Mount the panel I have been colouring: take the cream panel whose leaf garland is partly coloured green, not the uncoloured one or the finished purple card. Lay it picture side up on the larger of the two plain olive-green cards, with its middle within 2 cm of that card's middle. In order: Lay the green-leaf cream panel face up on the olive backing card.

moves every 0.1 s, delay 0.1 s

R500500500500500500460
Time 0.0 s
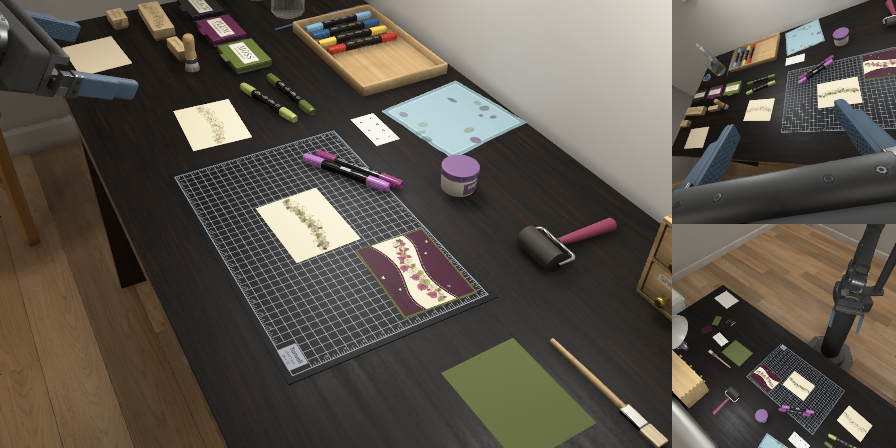C541 R437597435556551565566520427110

R506505503500501502460
R515513507500504505460
R522518510500507509500
R523519510502509512460
R522517509504511513460
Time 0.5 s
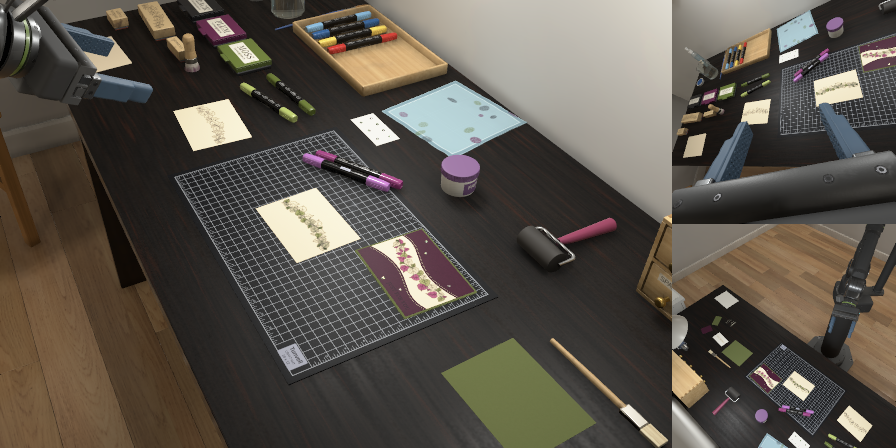C541 R444602438556556561558526423067

R522516509505512514470
R521514508505512514500
R521514508505512513500
R521515508505513513500
R521515508505514513500
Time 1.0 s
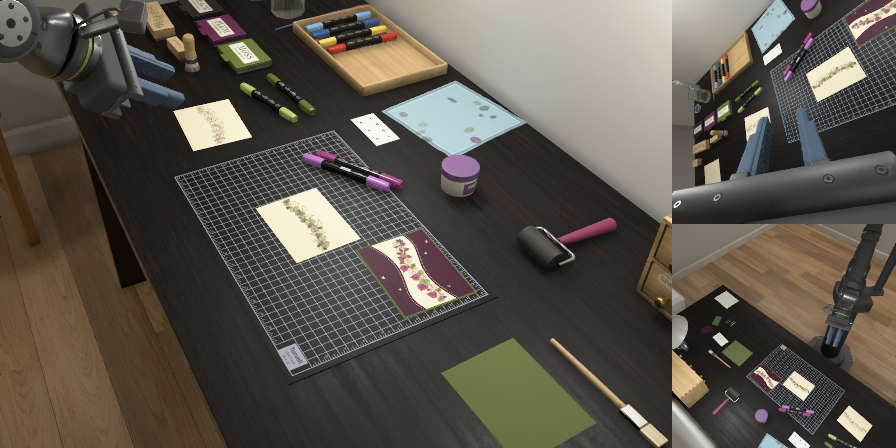C541 R455610442554564555532545416030

R521514508504514512500
R521515507504514511500
R522516507504515510500
R522516506504516508500
R522516507505517508500
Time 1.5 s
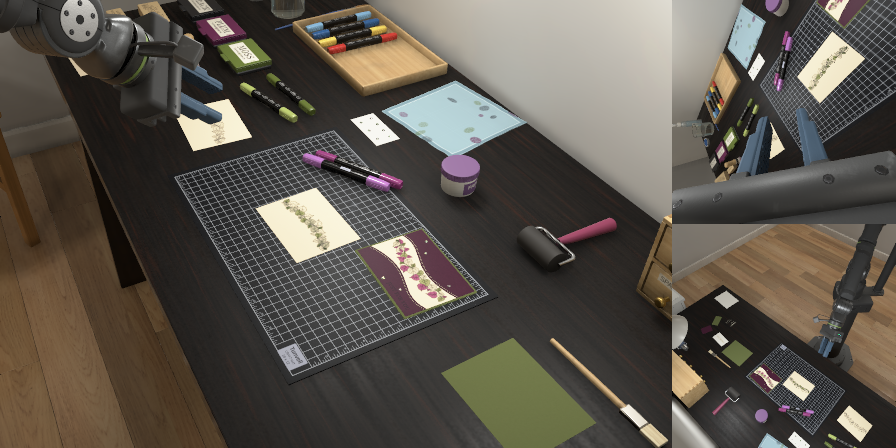C541 R466619446553571546499555417030

R521515507505517508500
R521516507505517508500
R521516506505517507500
R522516506506517506500
R521516506506517505500
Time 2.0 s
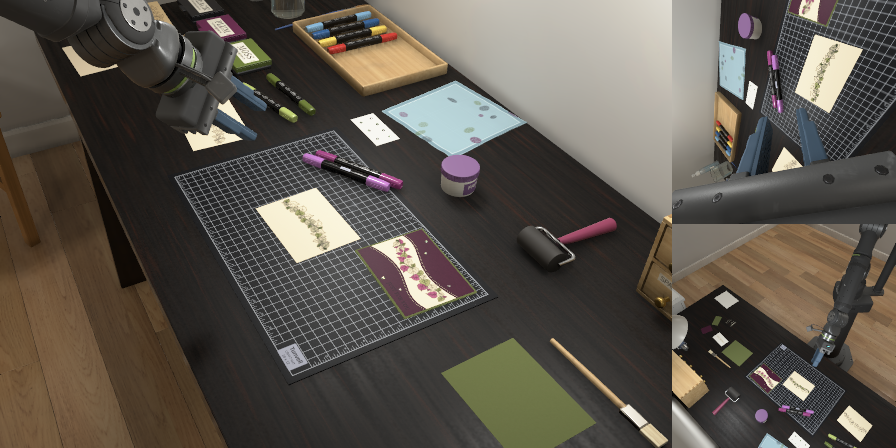C541 R477627450556575536467560427030

R521517506506518505500
R520516506506518504500
R520516505506518503500
R520517505507518502500
R520517504507518502500
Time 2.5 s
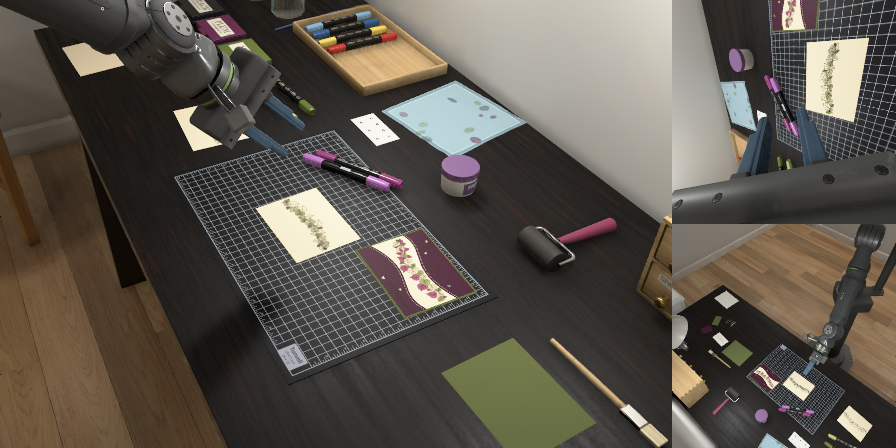C541 R488636452560575526443564449030

R519517504508517502500
R518518504508517501500
R518520504508517500500
R516526504506516500500
R516534504505514500500
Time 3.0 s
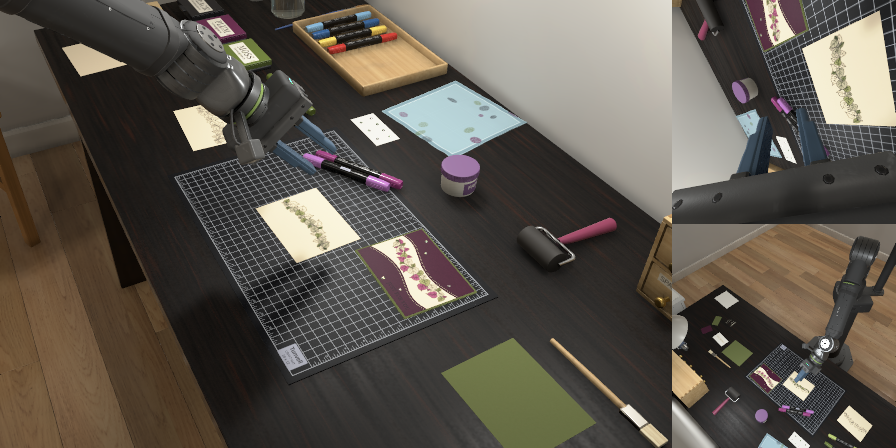C541 R498646454566574517430568478030

R513537504503510501500
R507531502
R502521501499501501500
R500509500
hold
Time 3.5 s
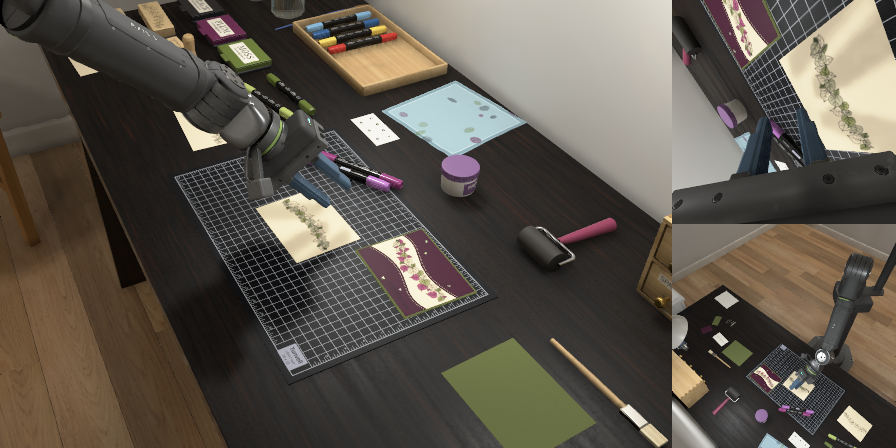C541 R502661456566574511427567488030

hold
R500501500
R500503500
R501505500
R501506500
R501506499
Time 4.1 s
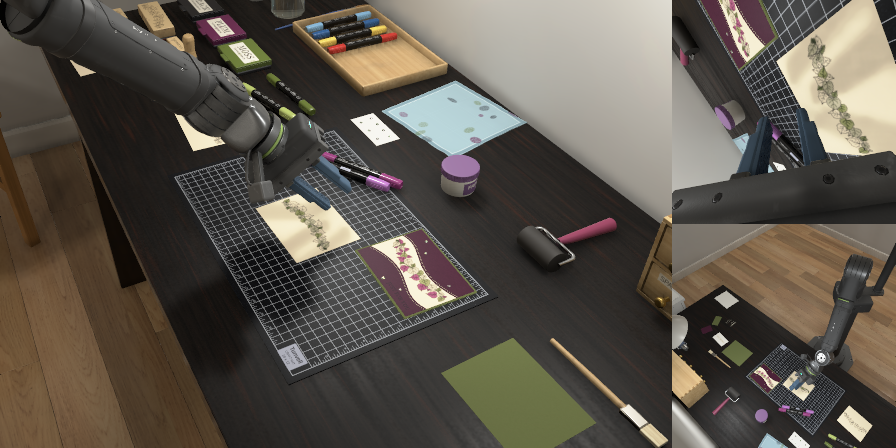C541 R502663456566574511427567488030

R501505499
R501506500
R500506500
R500506500
R500506500
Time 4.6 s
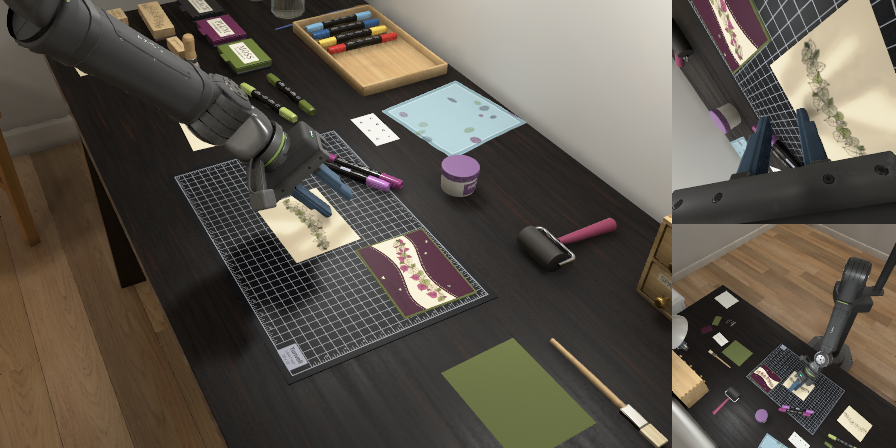C541 R503666455566574511427567488030

R500506500
R500500500
hold
hold
hold
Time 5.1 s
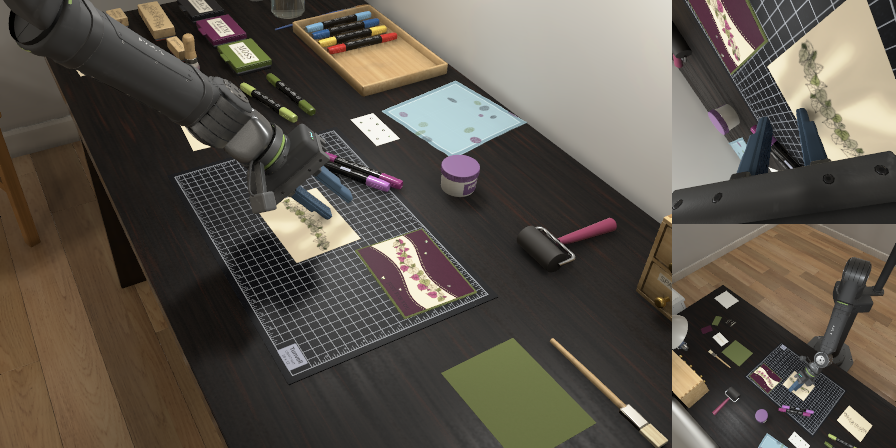C541 R503666455566574511427567488030

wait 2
R496501498
R491501495
R484501492
R479501489
R475501486500500501500
R472501485
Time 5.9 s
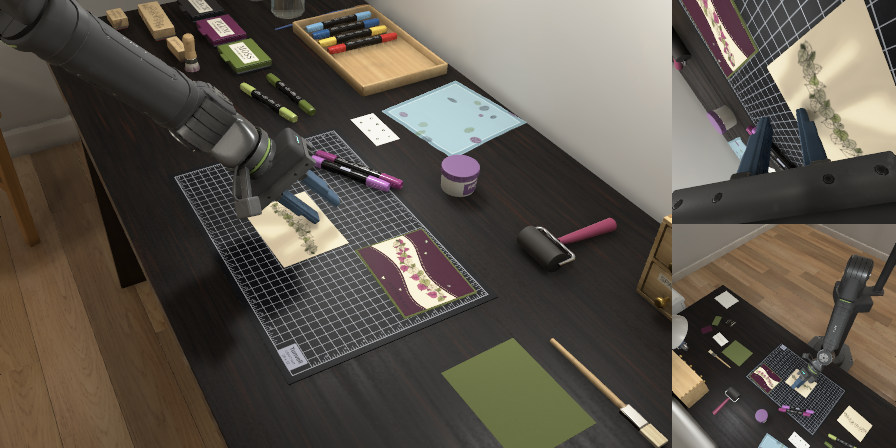C541 R496666452566574511427567488029

R472501485
R471502484500500501500
R471501484
R471502484499500501500
R472502485499500501500
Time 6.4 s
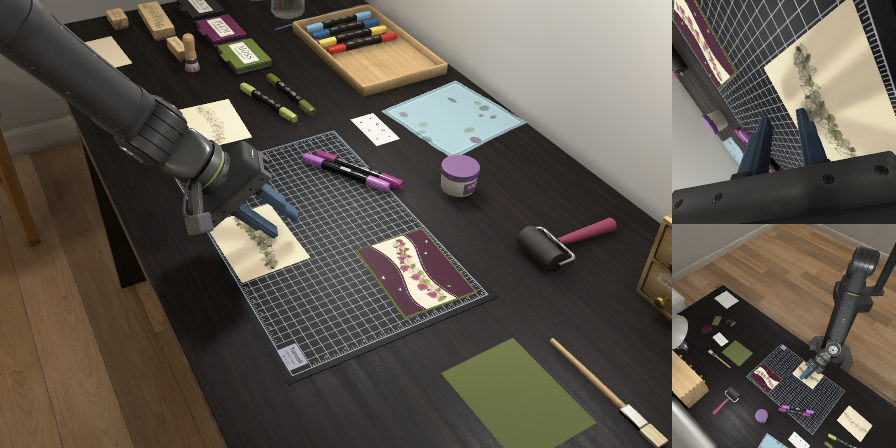C541 R481666444565575511426566488029

R471502484
R470501484500500502500
R471502484
R472502484
R472503484
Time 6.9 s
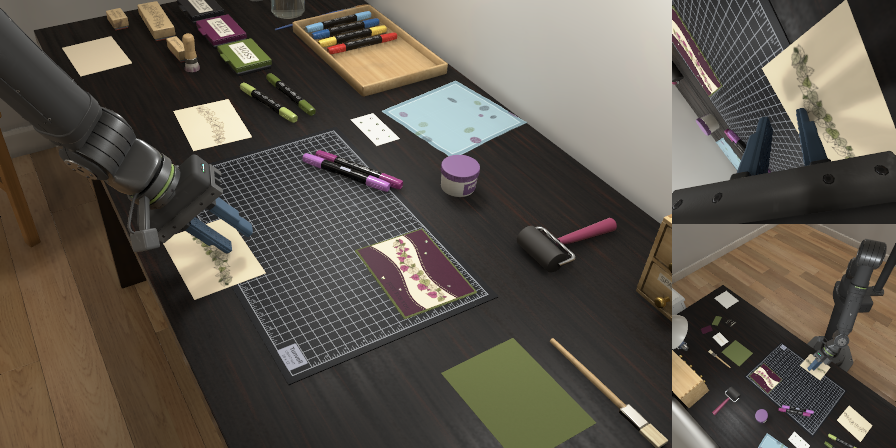C541 R467666437564576511425565488029

R473503485
R475503486499500501500
R479503488
R485502492
R492502495
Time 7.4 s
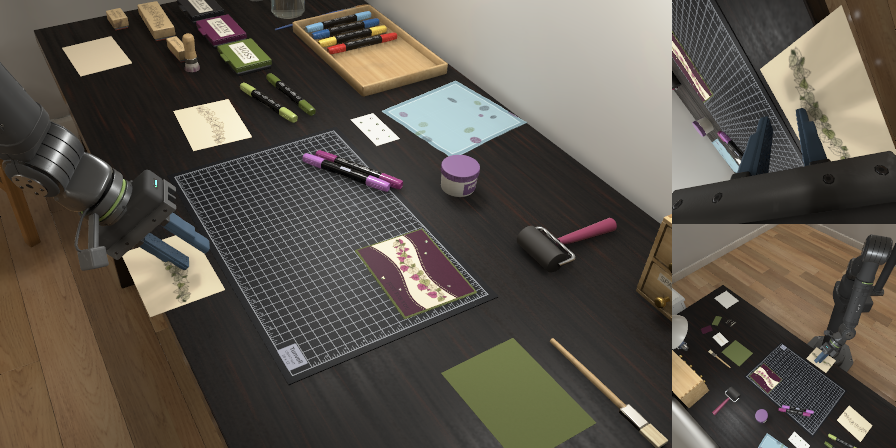C541 R454667430564576511425565488029

hold
hold
R498493498500501499500
R494487496500502496500
R489488493500502491500
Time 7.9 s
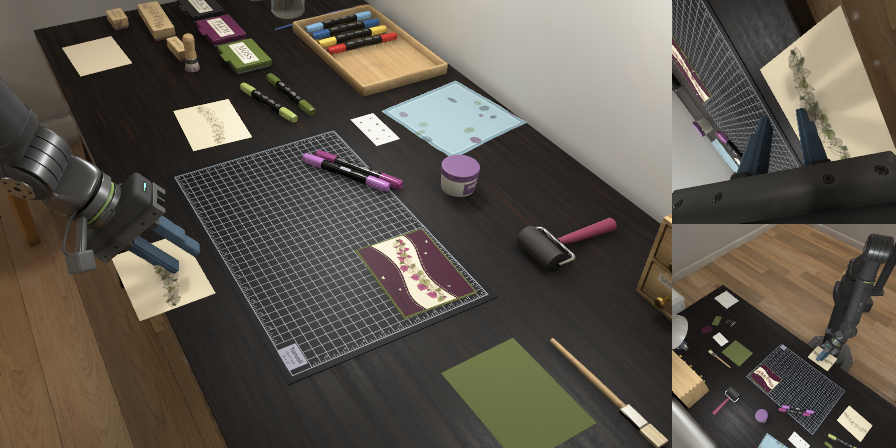C541 R451666428564576510425565488030

R484493491501503486500
R480496489502504482500
R480498489502504481500
R480498488501504481500
R480498488501504482500
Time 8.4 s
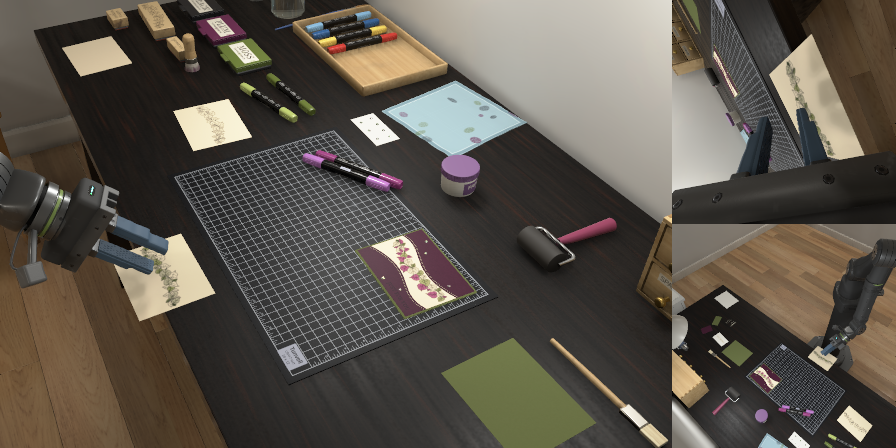C541 R443662424582557507443582493030

R480498488501504482500
R479499489502504481500
R481502489502504481500
R482507491501504481500
R488514494501504482500
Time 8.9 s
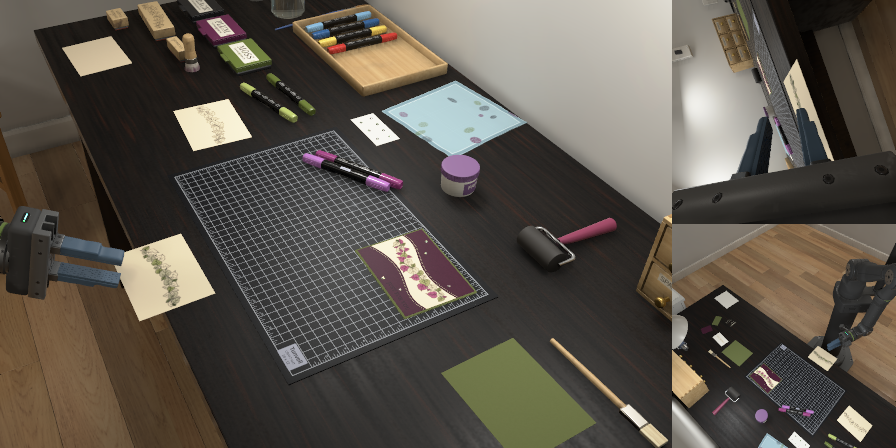C541 R432662418596527502473596498030

R494518498501504483500
R507519504501503487500
R518516510501502492500
R523510512500501496500
R520504511
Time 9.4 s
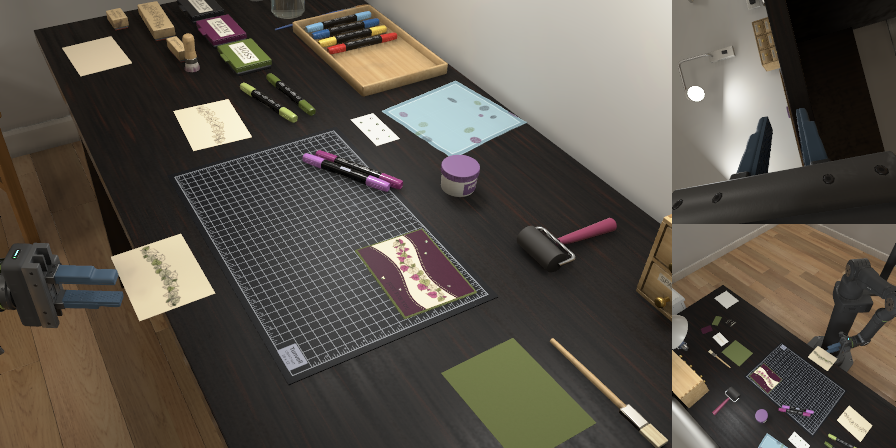C541 R432670418600501497499600500030

R511500506
R504500503
R500500501
hold
R500500500500500500470
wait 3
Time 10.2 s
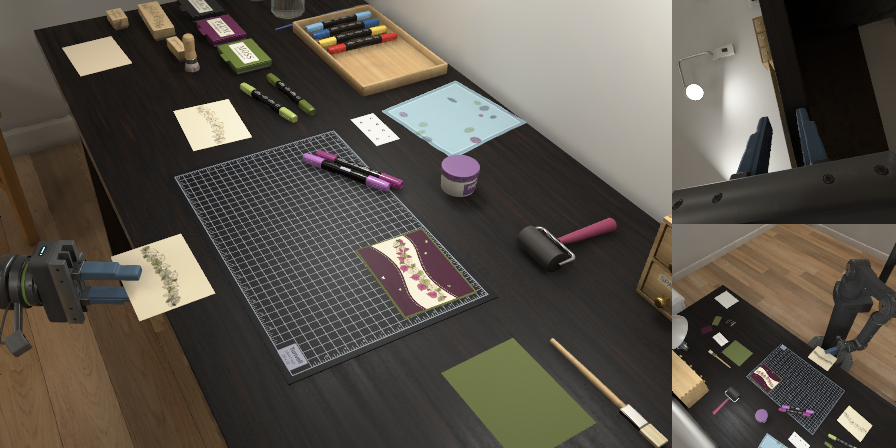C541 R438671421600500496500600500030

hold
hold
R500498500
R499490499
R500480497
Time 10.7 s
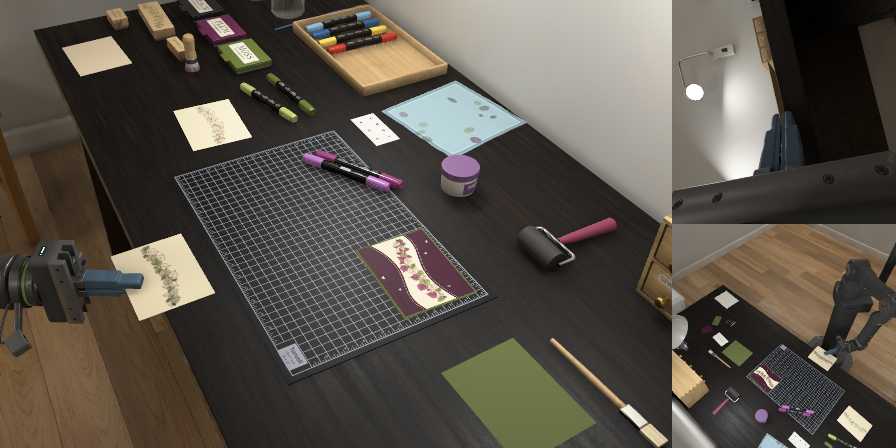C541 R438670421600500496500600500000

R508470492500500501500
R519466487499500502500
R532470482497500506500
R542479480494500510500
R547485479492500513500
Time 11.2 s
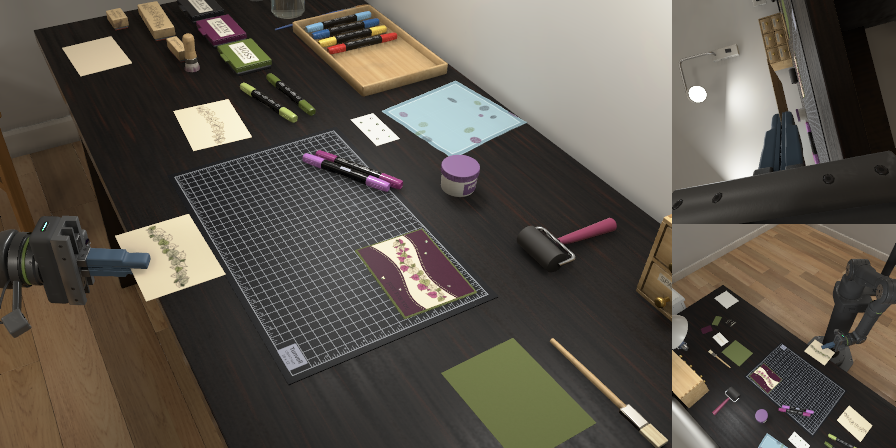C541 R445657416600504496496600498000

R548488480491499515500
R548489481491499516500
R548490481491499516500
R550490482491500516500
R550490482492500516500
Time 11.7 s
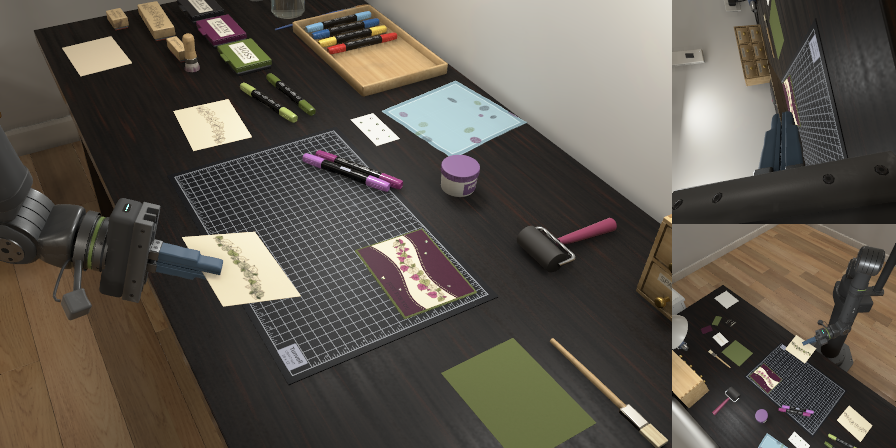C541 R470650405595530495470594483000

R549491484492499515500
R547491484492499514500
R544492486492500513500
R539493488493500512500
R534496490494500511500
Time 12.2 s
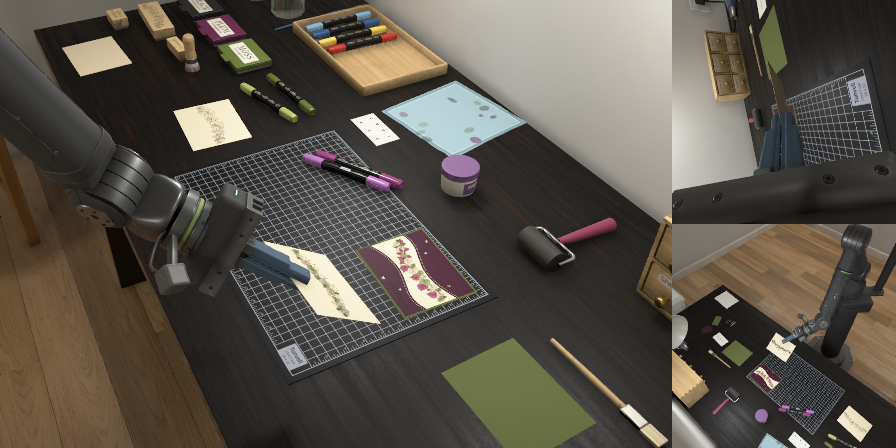C541 R497645396583554488445578469000

R532496490495499510500
R529496491496499508500
R531497490496500507500
R536499487496500505500
R543500483497500504500
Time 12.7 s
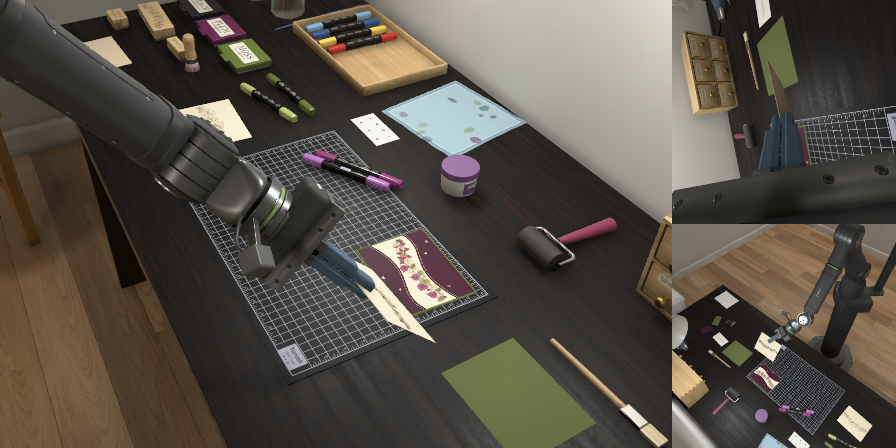C541 R512643391574565484434566464000

R548500479
R549501478
R550502477
R549504479
R546511483
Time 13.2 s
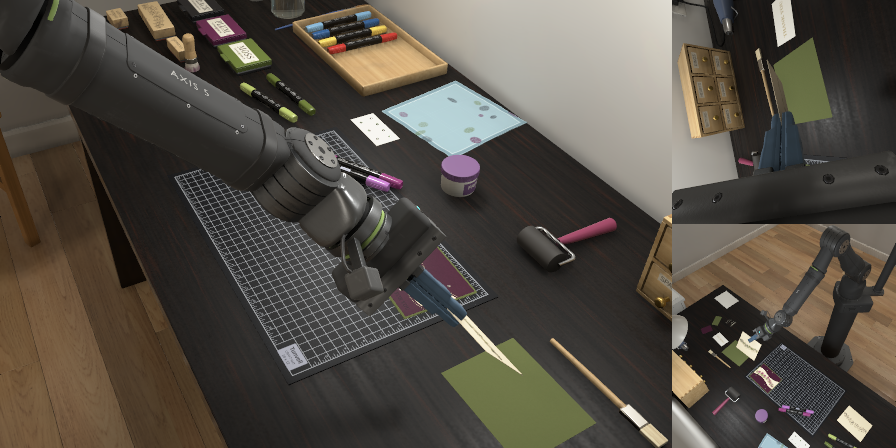C541 R539644379572568483432563462000

R538518488
R525522494
R513520499
R504512502
hold
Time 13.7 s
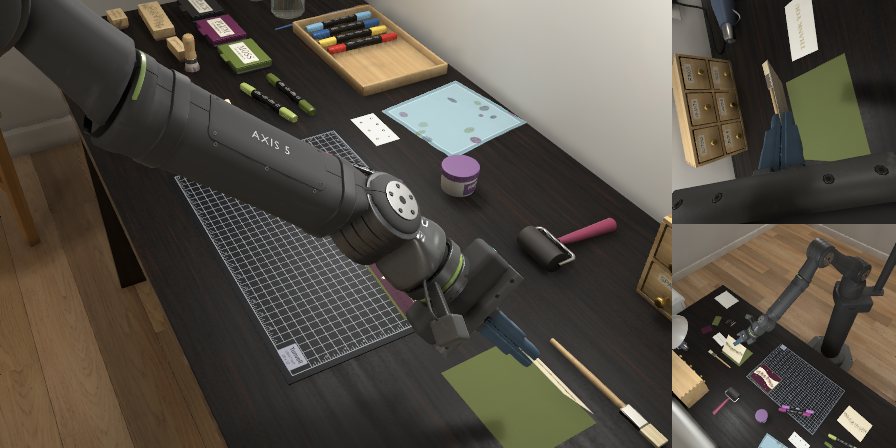C541 R553652374572568483432563462000

hold
hold
R500504499
R500507498
hold
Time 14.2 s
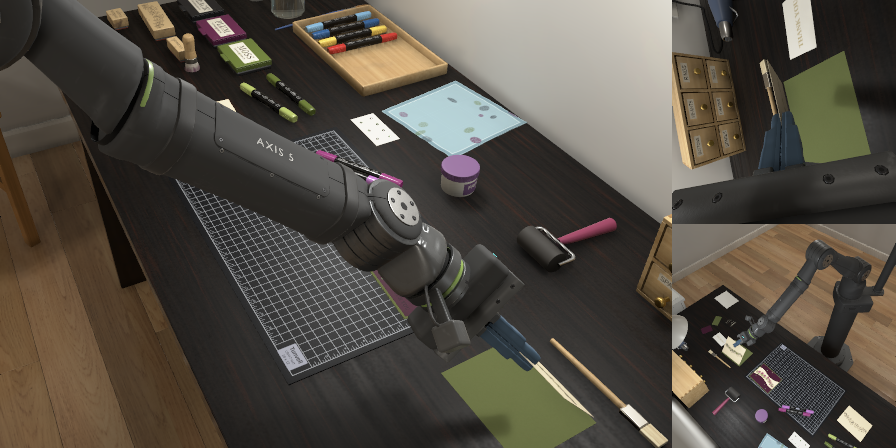C541 R553654374572567483432563462000

hold
hold
R500500500500500500539
hold
hold
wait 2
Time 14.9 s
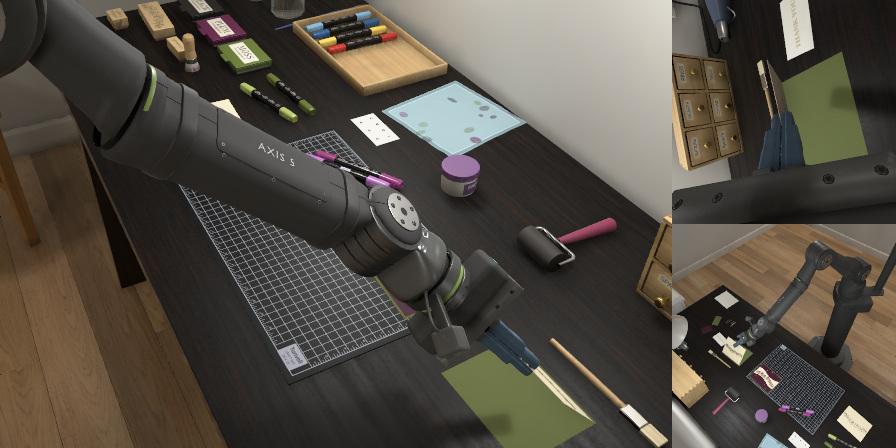C541 R553655374572567483432563462020

hold
hold
hold
R497503499
R493508496
R491512494
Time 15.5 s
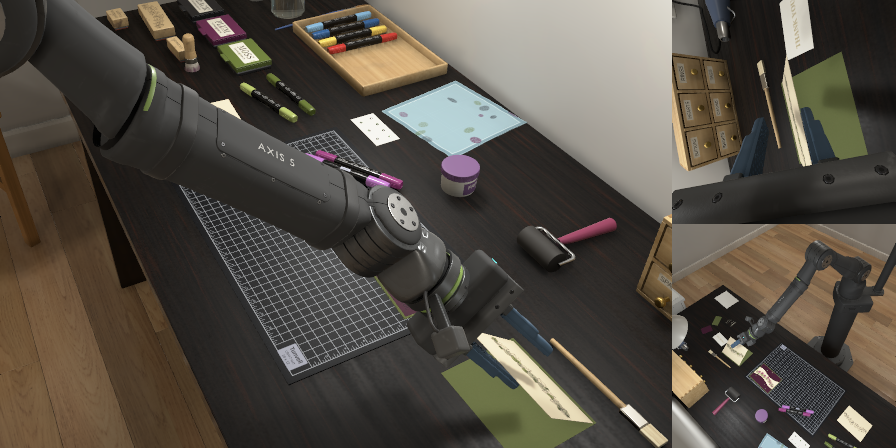C541 R552656374572567483432563462039

R490515493
R490516493
R492517494
R491513494
R489507493
